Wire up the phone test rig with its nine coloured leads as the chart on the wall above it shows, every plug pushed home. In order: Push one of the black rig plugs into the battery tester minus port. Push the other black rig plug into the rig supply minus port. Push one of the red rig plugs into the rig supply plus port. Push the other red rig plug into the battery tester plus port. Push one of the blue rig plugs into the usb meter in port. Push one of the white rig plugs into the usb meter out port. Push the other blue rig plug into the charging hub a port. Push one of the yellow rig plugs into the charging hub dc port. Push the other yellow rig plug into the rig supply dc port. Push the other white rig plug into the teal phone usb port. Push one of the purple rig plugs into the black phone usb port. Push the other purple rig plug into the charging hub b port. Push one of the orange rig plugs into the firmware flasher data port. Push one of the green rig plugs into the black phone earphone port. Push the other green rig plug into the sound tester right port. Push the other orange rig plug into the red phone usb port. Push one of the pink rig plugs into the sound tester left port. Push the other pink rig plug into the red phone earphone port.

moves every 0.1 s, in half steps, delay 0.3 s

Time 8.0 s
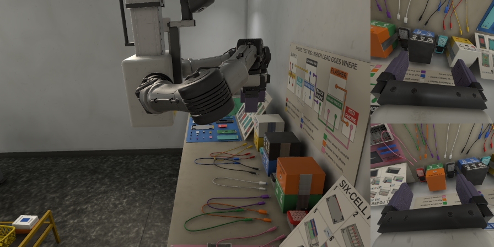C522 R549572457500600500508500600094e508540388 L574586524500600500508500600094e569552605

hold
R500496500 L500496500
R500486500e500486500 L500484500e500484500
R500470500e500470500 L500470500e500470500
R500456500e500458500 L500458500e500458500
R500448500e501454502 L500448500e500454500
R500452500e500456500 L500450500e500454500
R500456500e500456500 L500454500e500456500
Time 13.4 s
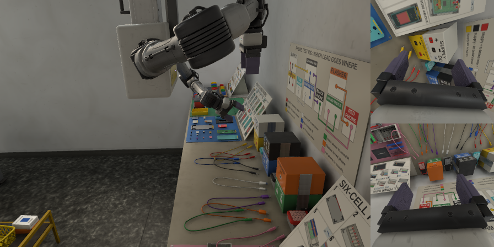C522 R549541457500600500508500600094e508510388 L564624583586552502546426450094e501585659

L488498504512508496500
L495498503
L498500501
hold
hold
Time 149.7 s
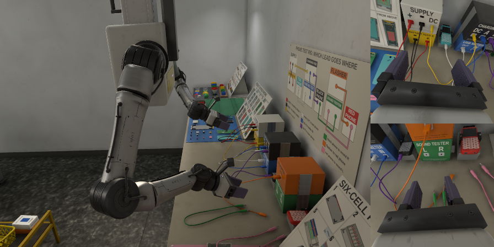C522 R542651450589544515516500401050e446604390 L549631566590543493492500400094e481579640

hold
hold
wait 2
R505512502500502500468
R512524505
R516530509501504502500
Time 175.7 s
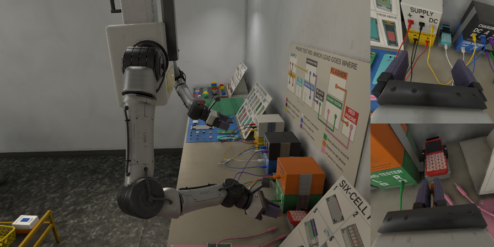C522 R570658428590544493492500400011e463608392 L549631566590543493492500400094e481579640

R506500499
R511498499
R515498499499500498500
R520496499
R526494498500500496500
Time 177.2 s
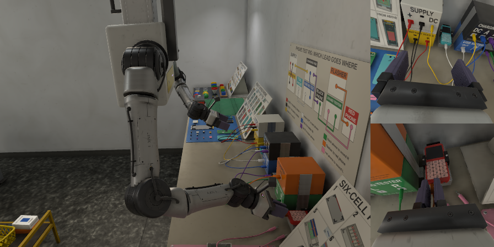C522 R575658427590543492492499400011e467609393 L549630566590543493492500400094e481579640

R504500500500500500510
R504500500500500500509
hold
hold
R498496501
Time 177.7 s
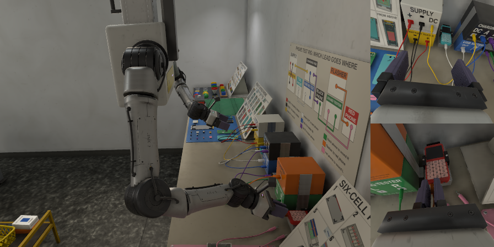C522 R574658427590543492492499400011e467609393 L549631566590543493492500400094e481579640

R489480501
R479464500500496500530
R470470491500484500500
R466486479500472500500
R466498475500466500500
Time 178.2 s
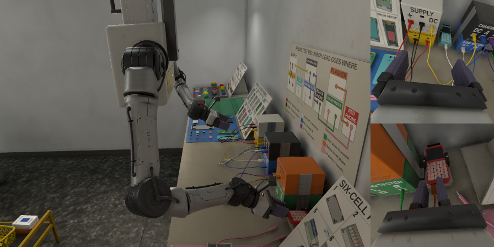C522 R574656428590543492492499400020e467608392 L549630566590543493492500400094e481579640

R468504474500462500500
R468508474500462500500
R468510474500464500500
R474508480500472500500
R482506487500480500500
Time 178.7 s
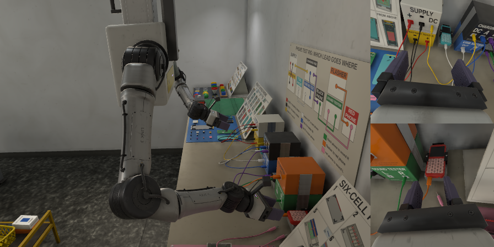C522 R566653423589543514516499401050e461597379 L549631566590543493492500400094e481579640

R492504493500488500500
hold
hold
hold
R504508503500506500467
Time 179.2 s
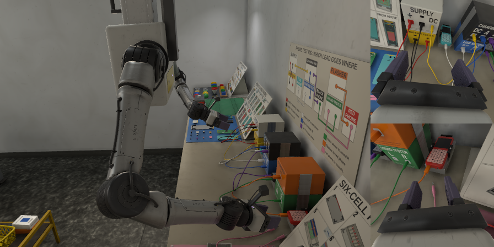C522 R560655418583543534538499408050e456594376 L549631566590543493492500400094e481579640

R507516505500512500500
R508522507501516502500
R508522507501518502500
R512522505500518500500
R512522505500516500500
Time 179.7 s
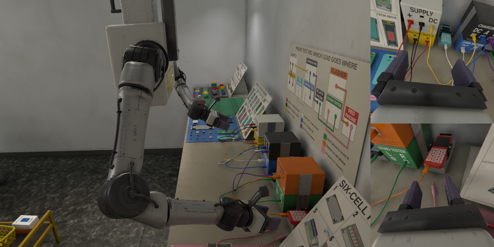C522 R561656418585543531535499406050e456596378 L549631566590543493492500400094e481579640

R509524504500512500500
R506526503500510500500
R501526502
R499522503
R499512498
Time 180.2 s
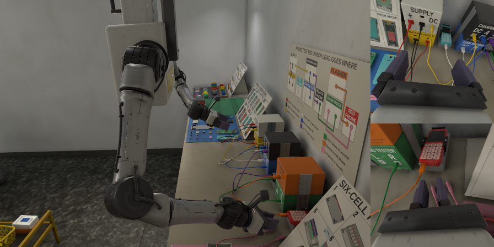C522 R563662420588544519521500402017e457602385 L549630566590543493492500400094e481579640

hold
hold
R500500500500500500483
hold
hold
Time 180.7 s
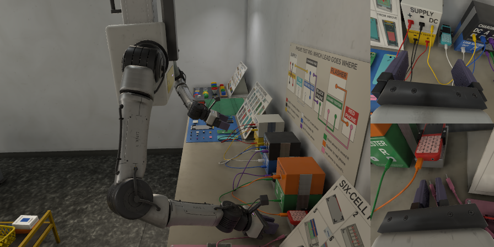C522 R564667420588544517519500402017e456606390 L549631566590543493492500400094e481579640

hold
hold
hold
hold
hold
R488482502
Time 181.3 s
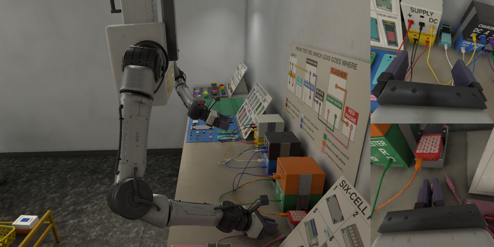C522 R564667420588544517519500402008e456606390 L549631566590543493492500400094e481579640

R477464508
R477448526500504500500e492470464
R487438548500506500500e505478470
R498430569500510500500e517490482
R504426575500512500500e522502499
R503428578500512500500e522514516
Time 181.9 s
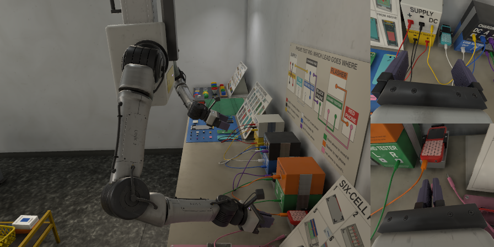C522 R560660422589544516517500402007e454601384 L549631566590543493492500400094e481579640

R502430580500510500500e522526529
R505436586500512500500
R506448592500514500500
R505470599502514499500
R503496600502514499500
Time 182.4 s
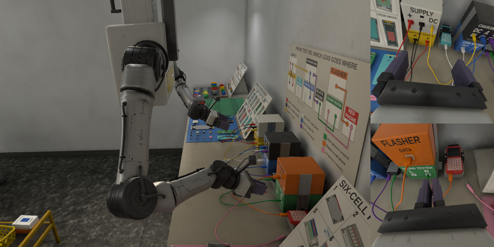C522 R560641442590544507508500400007e459603385 L549631566590543493492500400094e481579640

R504538580500512500500
R503574557500508500500
R501598536500506500500
R502600526
R520578516500502500500
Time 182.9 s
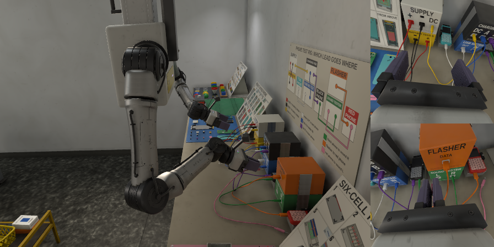C522 R561637466590544496495500400007e464617408 L549630566590543493492500400094e481579640

R538548507
R545522492
R540506477
R521500462
R505498454
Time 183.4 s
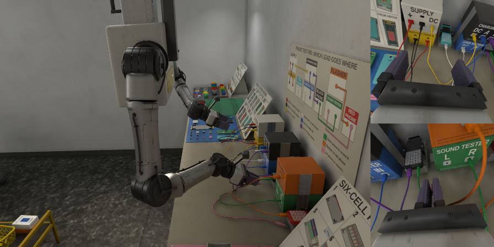C522 R565658473590543492492500400007e466621421 L549630566590543493492500400094e481579640

R503500458
R509500466
R510500481
hold
hold
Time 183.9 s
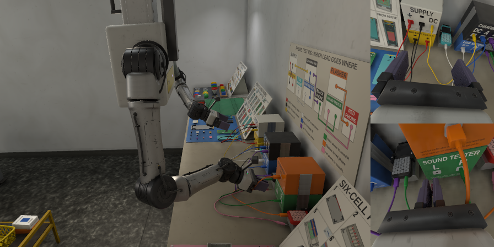C522 R570659464590544493492500400007e469619415 L549631566590543493492500400094e481579640

hold
hold
R509500500
R516500500
R520498499
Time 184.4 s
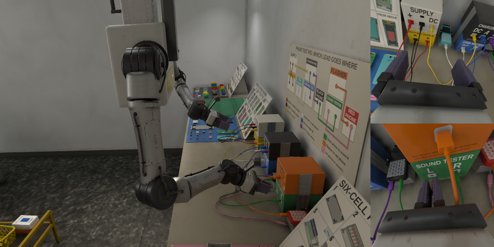C522 R572659461590544493492500400007e470619414 L549631566590543493492500400094e481579640

R518498500
R520498499
R522496499
R528494497501500497500
R528492497500500496500
